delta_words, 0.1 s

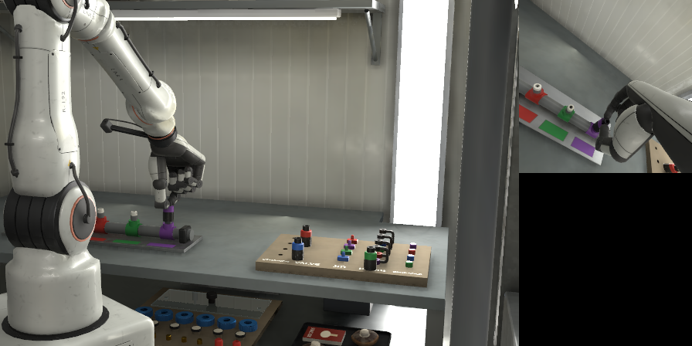R -208 385 1548, 0 100 0, 28 0 96, 6, tips 24 47 154, 26 86 157, 9 64 90, -15 61 80, -31 59 73. Base. Camera 472, 0 19 98, 100 -1 0

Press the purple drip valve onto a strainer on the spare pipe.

R left 1 down 11 near 2 tipaway 0 close 6t504528486i505474484m499500500r500500499l500501499 B500500500
